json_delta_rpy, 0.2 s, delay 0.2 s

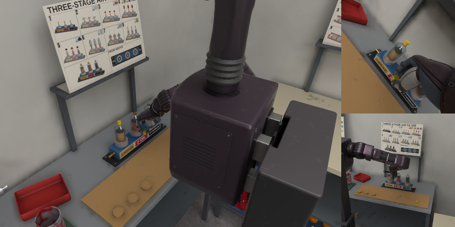R 458 -290 131, 0 0 -100, 99 16 0, 9, tips 13 29 104, 20 51 105, 5 50 105, -8 35 50, -18 33 46. Base. Camera -91 410 852, 42 -70 -58, -85 -53 2

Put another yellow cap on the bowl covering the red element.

{"arm": {"position": {"x": 25.8, "y": -13.5, "z": 27.3}, "rotation": {"roll": 0.0, "pitch": 0.0, "yaw": 0.3}, "grip": 0.00}}
